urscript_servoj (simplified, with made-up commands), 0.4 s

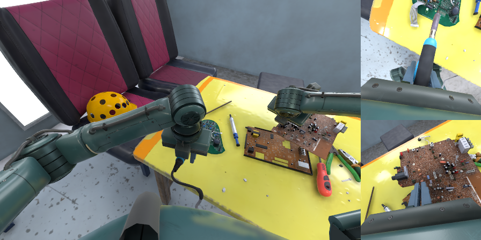R joints 98 71 -121 110 39 -79 113, 469 -480 746, 37 -59 -72, -86 -52 -1, 5. L joints 64 2 -73 102 61 -108 65, 357 -75 762, 9 -3 -100, -43 -90 -1, 27. Torso joints 235. Base. Head -10 45. Camera 110 -15 1165, 70 -12 -71, -17 -98 0
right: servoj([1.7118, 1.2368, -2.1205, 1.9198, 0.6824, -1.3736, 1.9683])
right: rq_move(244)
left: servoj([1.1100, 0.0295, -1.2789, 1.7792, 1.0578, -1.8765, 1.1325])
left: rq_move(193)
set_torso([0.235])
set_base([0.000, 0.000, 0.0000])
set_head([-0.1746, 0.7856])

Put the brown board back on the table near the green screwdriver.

right: servoj([1.7114, 1.2358, -2.1214, 1.9205, 0.6785, -1.3774, 1.9687])
right: rq_move(255)
left: servoj([1.1108, 0.0278, -1.2788, 1.7776, 1.0583, -1.8774, 1.1329])
left: rq_move(254)
set_base([0.036, 0.047, 0.0267])
